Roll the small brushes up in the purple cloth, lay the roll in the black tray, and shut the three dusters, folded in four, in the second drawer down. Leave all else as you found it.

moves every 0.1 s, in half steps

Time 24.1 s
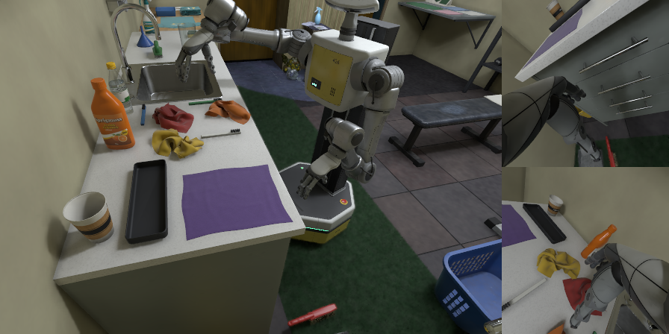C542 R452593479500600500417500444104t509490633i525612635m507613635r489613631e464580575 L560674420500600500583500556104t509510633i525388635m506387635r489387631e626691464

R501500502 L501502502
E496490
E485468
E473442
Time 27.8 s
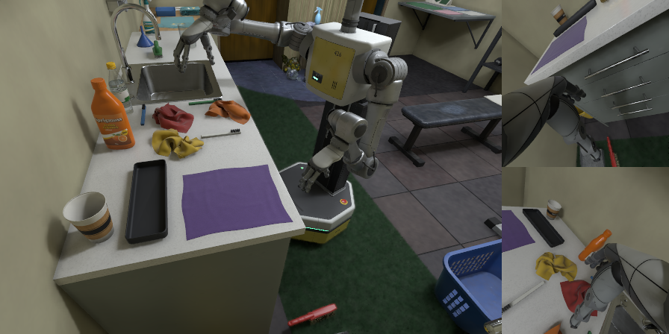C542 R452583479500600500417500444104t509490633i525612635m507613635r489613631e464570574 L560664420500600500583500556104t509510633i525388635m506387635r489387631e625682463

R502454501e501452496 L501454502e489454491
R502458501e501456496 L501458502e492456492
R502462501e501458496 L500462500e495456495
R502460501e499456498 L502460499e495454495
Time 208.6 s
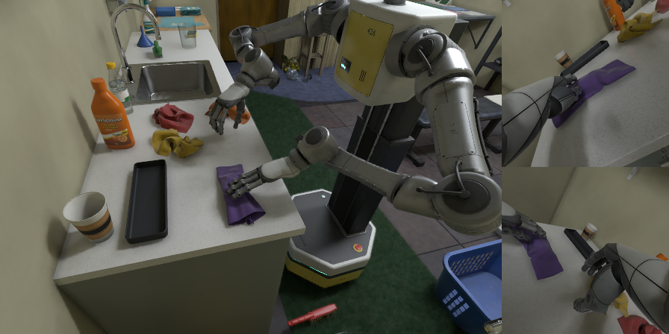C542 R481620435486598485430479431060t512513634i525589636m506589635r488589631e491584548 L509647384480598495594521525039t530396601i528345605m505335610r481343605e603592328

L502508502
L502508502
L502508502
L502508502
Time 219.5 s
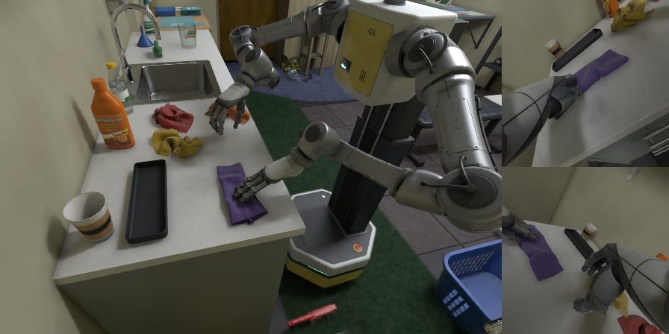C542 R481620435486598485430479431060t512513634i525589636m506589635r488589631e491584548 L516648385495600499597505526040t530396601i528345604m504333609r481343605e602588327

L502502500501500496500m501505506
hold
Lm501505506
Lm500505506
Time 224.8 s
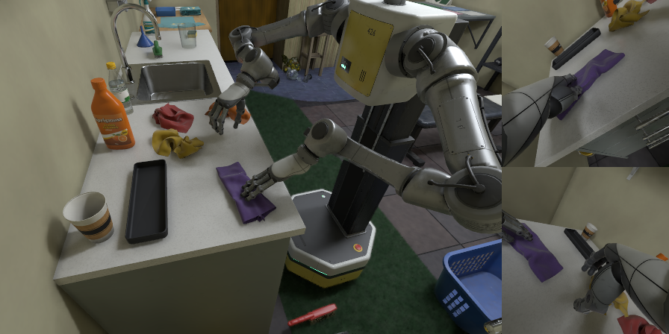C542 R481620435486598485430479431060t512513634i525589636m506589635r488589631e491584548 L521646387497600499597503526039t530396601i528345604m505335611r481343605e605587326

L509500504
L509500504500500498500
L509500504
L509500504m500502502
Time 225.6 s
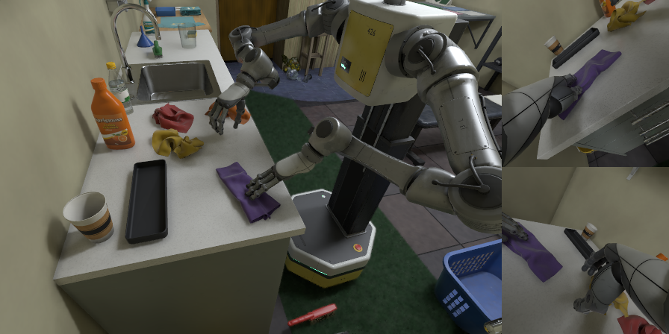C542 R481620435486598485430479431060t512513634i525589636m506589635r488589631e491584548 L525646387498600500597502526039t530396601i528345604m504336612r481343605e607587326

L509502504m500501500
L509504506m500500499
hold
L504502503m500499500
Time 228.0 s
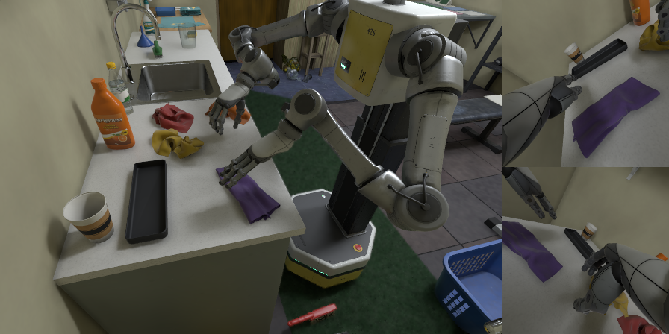C542 R481620435486598485430479431060t512513634i525589636m506589635r488589631e491584548 L506625382496600499591504542040t530396601i528345604m504334610r481343605e595614343

hold
hold
Lt500502502i500501502
Lt495519518i499510511m501506506r500502502
Lt488554533i498520518m501517514r503511511
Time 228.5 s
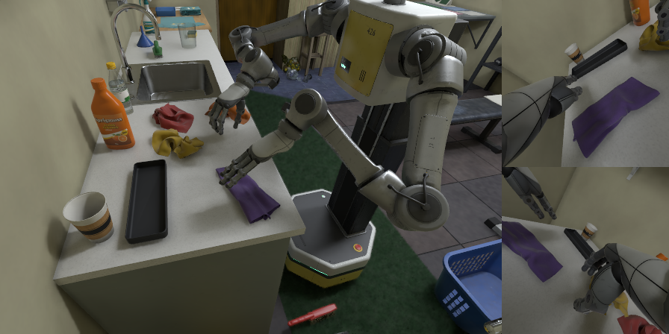C542 R481620435486598485430479431060t512513634i525589636m506589635r488589631e491584548 L506625382496600499591505542042t529400606i528347608m505336612r481344605e595614343

Lt482590531i497535525m502534521r505523518
Lt484589515i498526517m501539516r506534521
Lm501531510r505525513
Lt496528497i499511505m500518504r503518507
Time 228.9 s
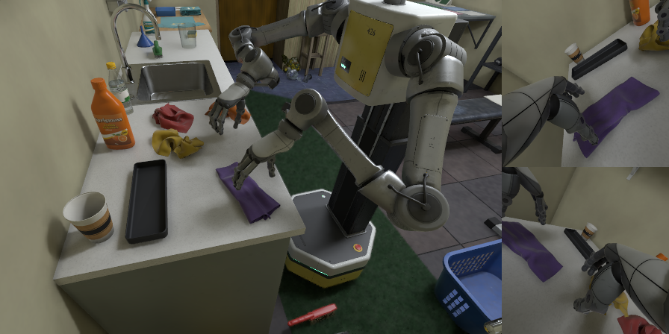C542 R481620435486598485430479431060t512513634i525589636m506589635r488589631e491584548 L506625382496600499591505542101t511496636i525380632m506379634r487377628e595614343

Lt498514497m500509502r501510503
hold
L501500496500502502500t500500499i500505501m500505500r500506501
L499500484499508506500t501493501i500508501m500507500r500507500
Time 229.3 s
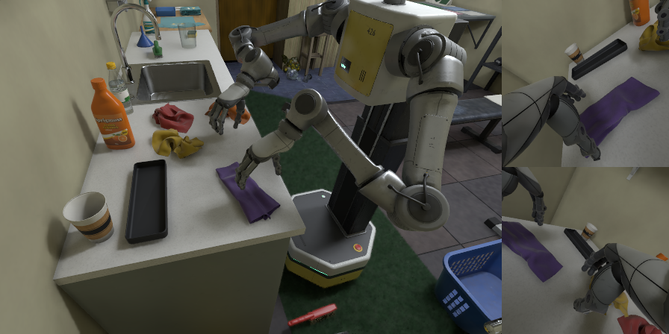C542 R481620435486598485430479431060t512513634i525589636m506589635r488589631e491584548 L506625382495600498591505541104t509509633i525389635m506388636r489387631e595614343

L498502467498514510500t502490501i500510501m500509500r500510500
L497502451497522514500t502490500i500510500m500510500r500510500
L498502438497526518500t502490500i500510500m500511500r500510500
L496500434498528520500t500501500i500499500m500501500r500505500
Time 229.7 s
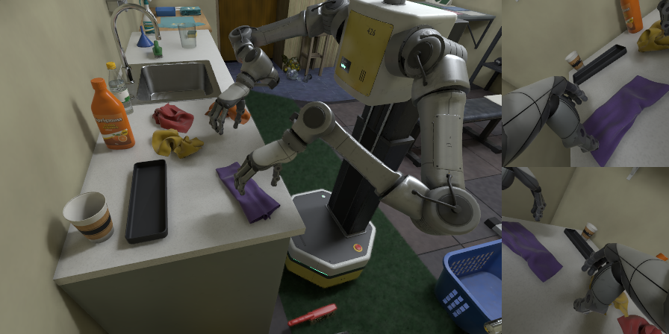C542 R481620435486598485430479431060t512513634i525589636m506589635r488589631e491584548 L504625372486599498595514528078t511495634i525402636m506400636r489400631e608609337

L496502436498528520500t500495500i500502500m500502500r500505500
L494502436498528520500t500498500m500502500r500502500
L494502436498528520500t500497500i500502500m500505500r500503500
L494500434498528520500t500499500i500503500m500504500
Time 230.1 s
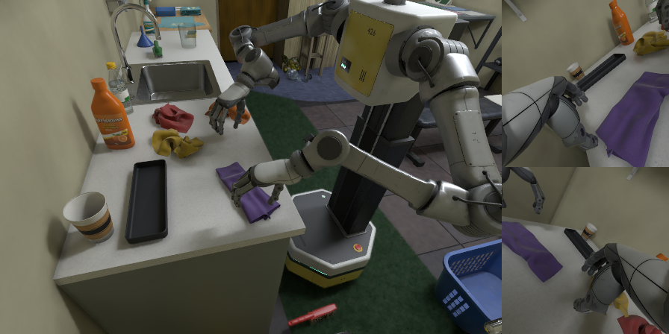C542 R481620435486598485430479431060t512513634i525589636m506589635r488589631e491584548 L502625359474596501596526507073t511493634i525404636m506404636r489404631e623602332

L494502436498528520500t500498500i500501500m500500499
L494502438498528520500t500501500i500498500m500501500e530434473
L493508442498526520500t500499500i500501500m500501500e517428473
L493516450500526520500t500499500i500501500
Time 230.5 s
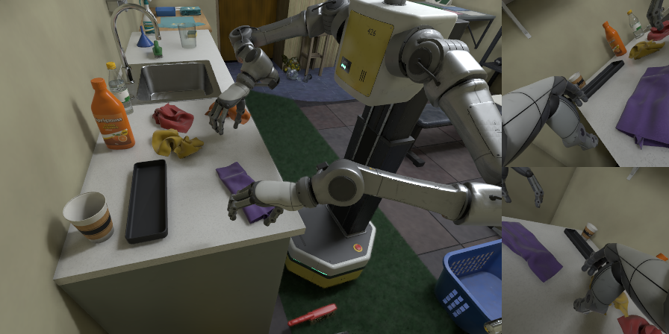C542 R481620435485598485430479431060t512513634i525589636m506589635r488589631e491584548 L500626346462592506591539488072t511493634i525403636m506405635r489406631e630589327

L491522464504524521500t500493500i500504500m500502500
L493524474505518517500t500500499i500500499m500501500
L488524488505514515500t500500499i500499500
L490526486505512515500t499503500i501500500m500499500e437402478
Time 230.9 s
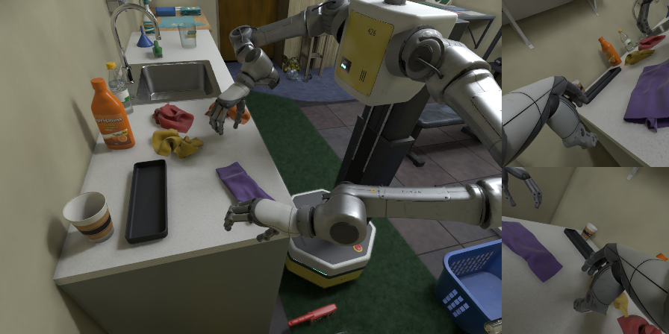C542 R481620435485598485430479431060t512513634i525589636m506589635r488589631e492584549 L497631340451586515583551476068t512490634i525405635m506407635r489406631e626574322

L494528477505514517500i500501500e428414484
L495532473507518518500e434462493
L494540480509522518500e436510502
L491546484508524520500
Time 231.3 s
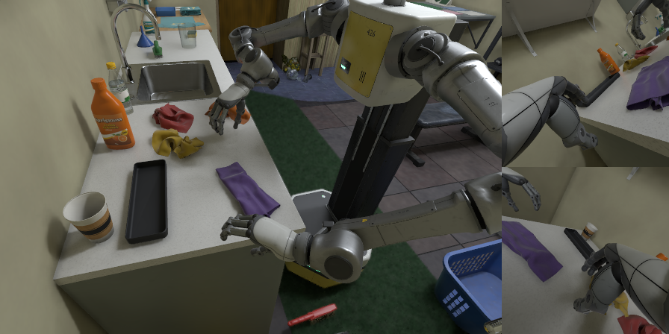C542 R481620435486598485430479431060t512513634i525589636m506589635r488589631e491584548 L495637335443578525572562470069t512492634i525407635m506406635r489406631e612565321

L490538488507520518500
L493534495506516513500
L496518497
hold
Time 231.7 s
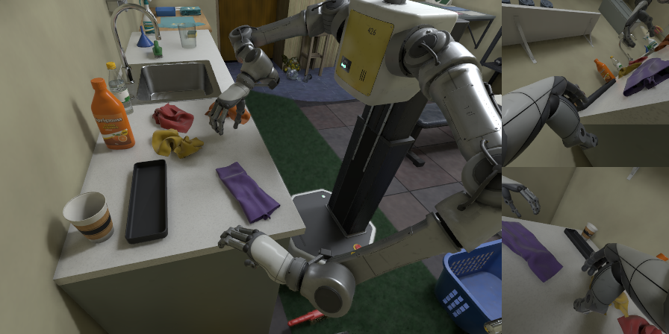C542 R481620435486598485430479431060t512513634i525589636m506589635r488589631e492584549 L493643333439571535561570464069t512492634i525406635m506406635r489406631e604573323

L504502503500500500500
hold
hold
L500484508499496496500i500501500m500501500r500501500
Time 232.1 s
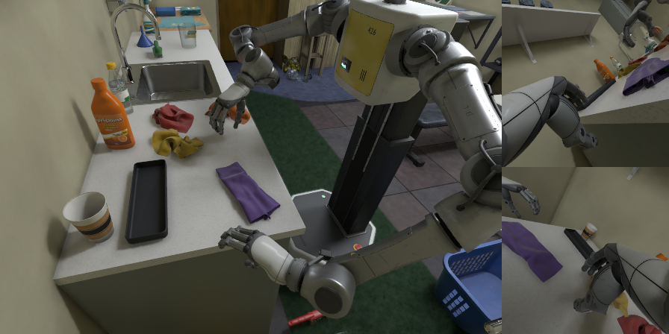C542 R481620435485598485430479431060t512513634i525589636m506589635r488589631e492584549 L493643333439571535561570464069t512492634i525406635m506406635r489406631e604574323

L501464515496490491500t501496500i500505500m500505500r500505500
L504442521494482487500t501493500i500508500m500508500r500508500
L507434526493478484500t502490500i500510500m500510500r500510500
L505442529493476484500t502490500i500510500m500510500r500511500
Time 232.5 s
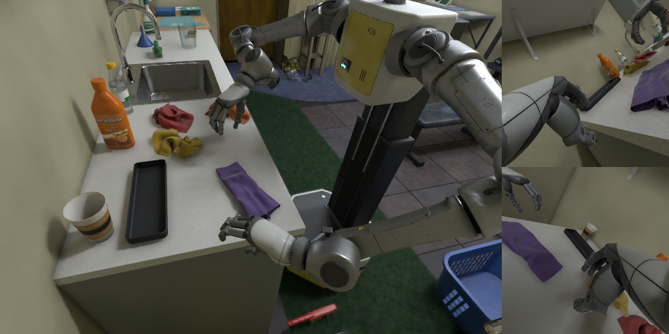C542 R481620435486598485430479431060t512513634i525589636m506589635r488589631e492584549 L494633336442577526571564470055t513485634i525414635m506414635r489413631e612564321

L501458529493476482500t501492500i500505500m500505500r500505500e545488498
L489478557497490483500t500497500i500504500m500504500r500504500e532552504
L486492571500502488500t500501500i500501500m500501500e532628523
L502494523499492494500t500497499i500504499m500503499e551668542
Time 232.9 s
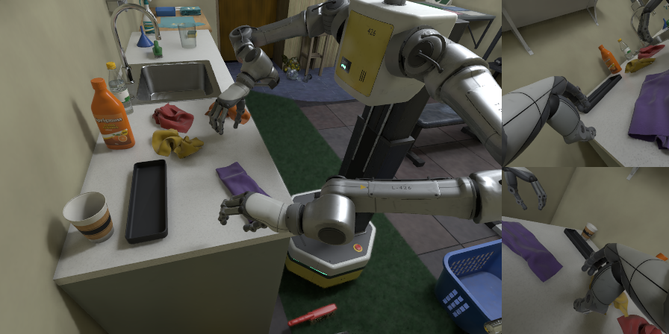C542 R480620435486598485430479431060t512513634i525589636m506589635r488589631e492584549 L492628346449584520580555474042t514479634i525421635m506420635r489420631e621575322

L517494487499482494500t500499500i500501500m500501500e546636546
L514494489499482494500t500497500i500501500e522582533
L502496513499486494500t500494499i500503500m500502500e497560526
L494498531498482487500t500499500i500499500m501500500e481570533
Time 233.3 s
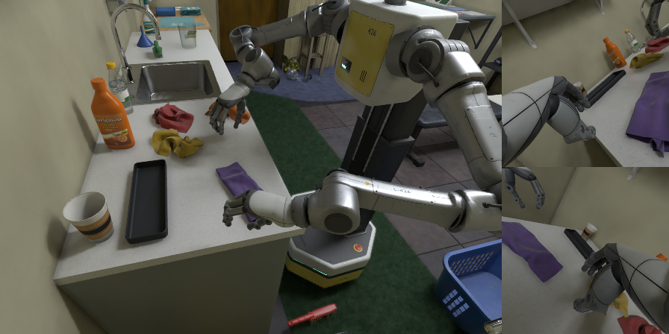C542 R481620435485598485430479431060t512513634i525589636m506589635r488589631e491584548 L495627345452586514585550483037t514476634i525423635m506422635r489421631e628596330

L492500543499478484500t500502500m500499500e470578539
L493498548499474482500m500499500
L495498548499474482500
L493498548499474482500
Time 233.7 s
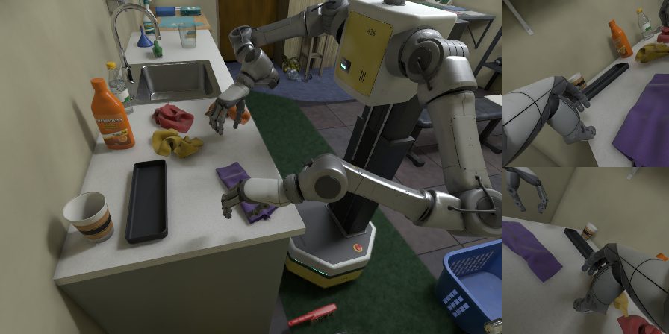C542 R481620435486598485430479431060t512513634i525589636m506589635r488589631e491584548 L494627353462592507592538499040t514477634i525421635m506421635r489421631e621611338

L493498549499474482500
L493498549498474479500
L493500549498474479500
L493500549500474480500
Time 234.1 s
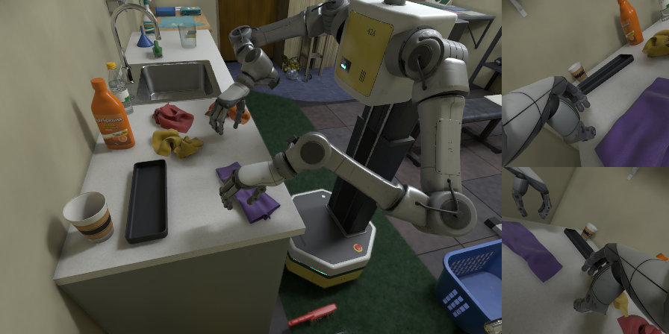C542 R481620435485598485430479431060t512513634i525589636m506589635r488589631e491584548 L492627362475597500595525518040t514478634i525421635m506421635r489421631e609618344

L493502549500474480500
L493504549500476480500
L492508553500476480500
L491516557502476480500
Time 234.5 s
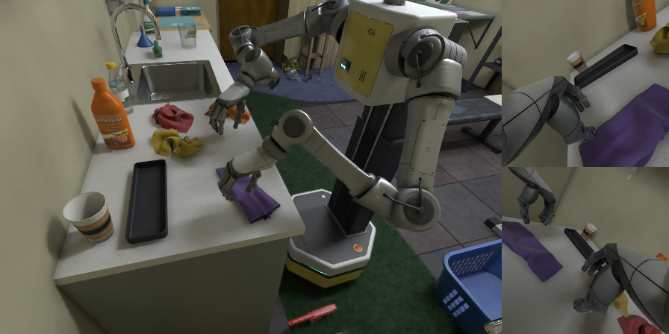C542 R481620435485598485430479431060t512513634i525589636m506589635r488589631e491584548 L491628372488599498593512536040t514478634i525421635m506421635r489421631e594621350

L489524557503478482500
L491526549505484487500
L493522537504490491500
L498514520501494494500
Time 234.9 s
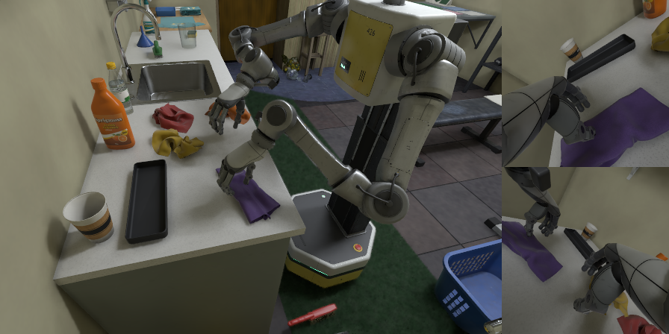C542 R480620435486598485430479431060t512513634i525589636m506589635r488589631e491584548 L490633381499600500588501547040t514478634i525421635m506421635r489421631e584625358

hold
hold
hold
L502502502
L502504502
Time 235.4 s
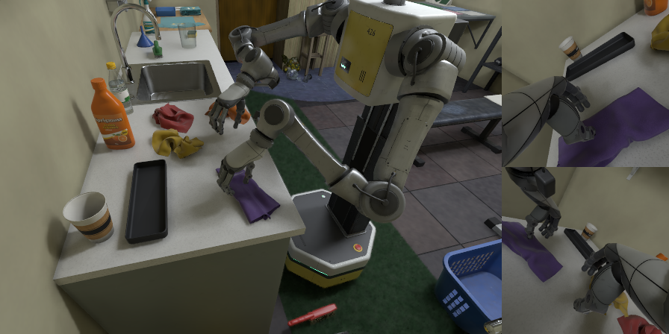C542 R481620435486598485430479431060t512513634i525589636m506589635r488589631e491584548 L490634382500600500588500548040t514478634i525421635m506421635r489421631e583625358

L502508502
L502512500
L502514500
L502514500
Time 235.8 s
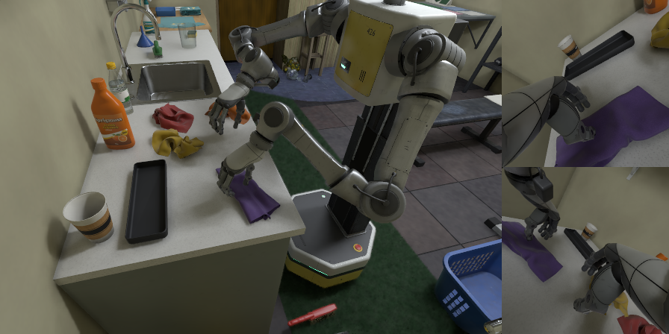C542 R481620435486598485430479431060t512513634i525589636m506589635r488589631e491584548 L490636382500600500588500548040t514478634i525421635m506421635r489421631e584625359

L502512502
L502512502
L504512503
L504514501
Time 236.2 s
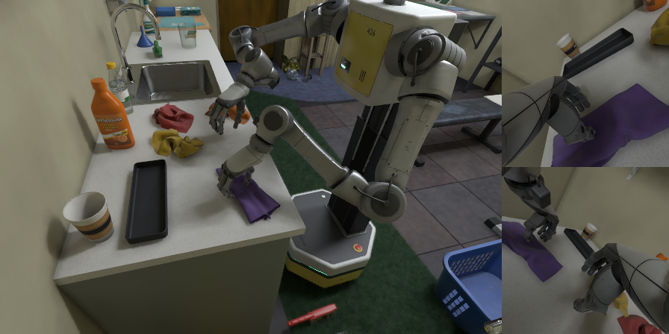C542 R481620435486598485430479431060t512513634i525589636m506589635r488589631e491584548 L490638382500600500588500548040t514478634i525421635m506421635r489421631e585626359

L502514500
L500512500500502500500
L502514500t500499500
L502518500500500500500
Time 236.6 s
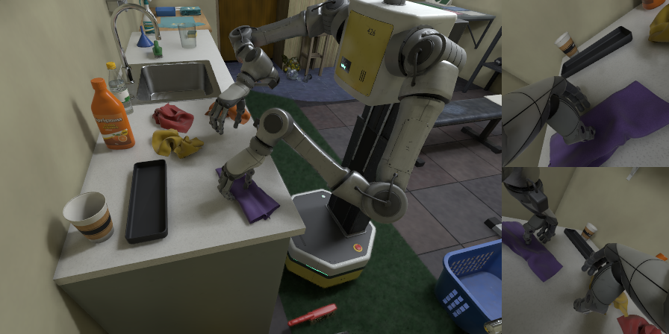C542 R481620435485598485430479431060t512513634i525589636m506589635r488589631e491584548 L490640382500600500588500547039t514476633i525421635m506421635r489421631e586627359

L500502500500500500500t500501501
L500492500
hold
hold
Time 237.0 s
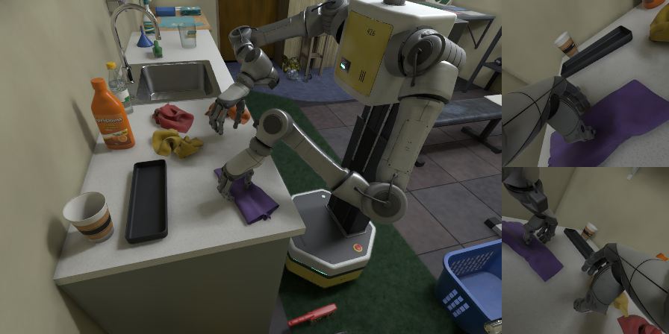C542 R480620435486598485430479431060t512513634i525589636m506589635r488589631e491584548 L490640382500600500588500547040t514477634i525421635m506421635r489421631e586627359

hold
hold
L507496505500498500500t500501500m500499500r500499500
L513490509t499504500i500496500m500496500r500496500
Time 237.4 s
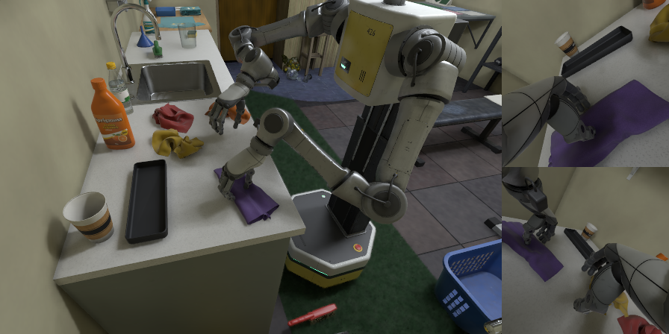C542 R480620435486598485430479431060t512513634i525589636m506589635r488589631e491584548 L490639383500600500588500548040t514477634i525421635m506421635r489420631e586627359

L511492506t499507500i500493500m500493500r500493500
hold
hold
hold
hold
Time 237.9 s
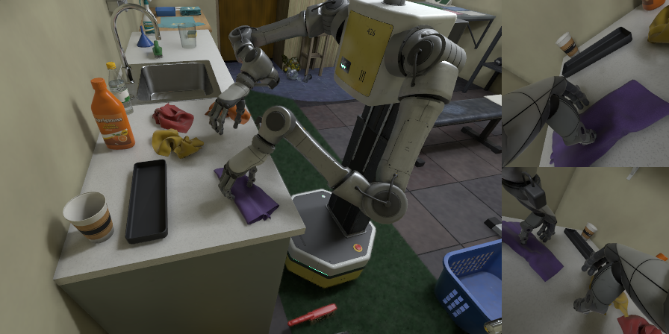C542 R480620435486598485430479431060t512513634i525589636m506589635r488589631e491584548 L491639383500600500588500548053t513484634i525414635m507414635r489414631e586627360

hold
L502504502
L502508502
L502510502
L502510500
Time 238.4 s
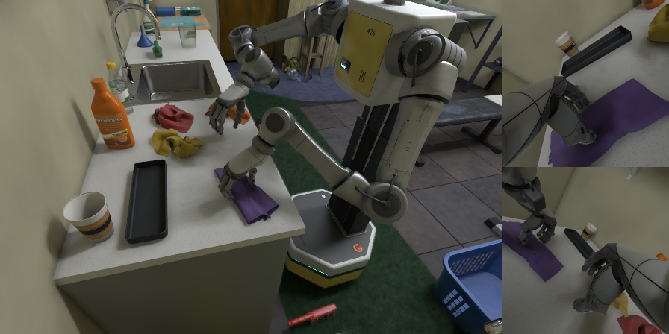C542 R481620435486598485430479431060t512513634i525589636m506589635r488589631e491584548 L491640383500600500588500548053t513484634i525414635m507414635r489414631e586627360

L502510500
L502510500
L502512502
L502512502
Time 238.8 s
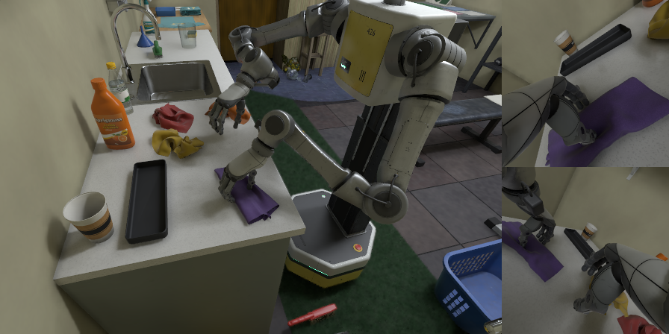C542 R481620435486598485430479431060t512513634i525589636m506589635r488589631e491584548 L491642383500600500588500548053t513484634i525414635m507414635r489414631e587628360

Lt500500499
hold
hold
Lt500501500
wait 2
Lt500497501i500503500m500503500r500503500
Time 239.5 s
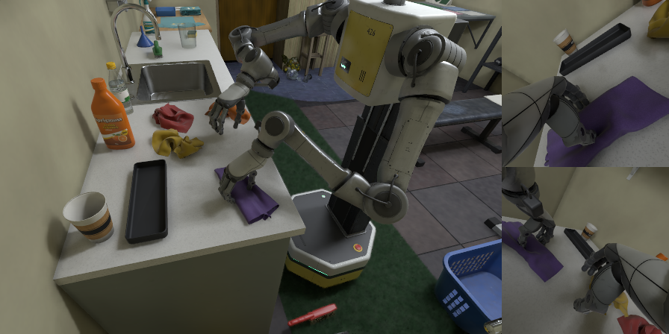C542 R481620435486598485430479431060t512513634i525589636m506589635r488589631e491584548 L491642383500600500588500548053t513483633i525414635m507414635r489414631e587628360

Lt501496501i500505500m500505500r500505500
Lt501496500m500505500
Lt501496500i500505500m500505500r500505500
Lt501496500i500504500m500505500r500505500
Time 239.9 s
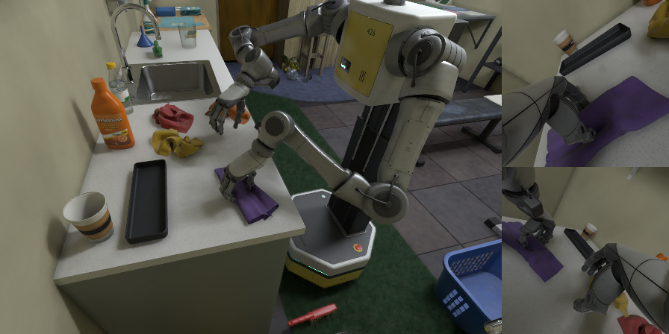C542 R481620435486598485430479431060t512513634i525589636m506589635r488589631e491584548 L491642383500600500588500548043t514479634i525420635m506420635r489419631e587628360

Li500504500m500505500r500505500
Lt501496500i500504500m500505500r500505500
Lt501496500i500504500m500505500r500504500
Lt501495500i500504500m500505500r500504500
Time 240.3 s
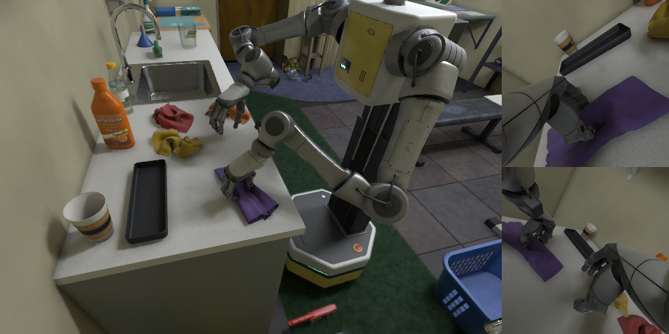C542 R481620435486598485430479431060t512513634i525589636m506589635r488589631e491584548 L491642383500600500588500548034t514476634i525425635m506426635r489426631e587628360

Lt501495500i500504500m500505500r500504500
Lt501495500i500504500m500505500r500504500
Lt501495500i500504500m500505500r500504500
Lt501495500i500504500m500505500r500504500
